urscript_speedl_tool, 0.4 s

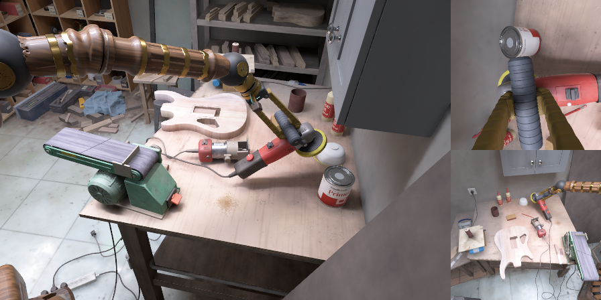R 230 652 866, 64 76 14, -74 65 -16, 37. Camera 908, 1 66 75, 100 -2 0

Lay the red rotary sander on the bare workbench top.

speedl(in_tool([0.002, 0.049, 0.099, -0.12, 0.01, -0.01]), a=5)
rq_move(205)
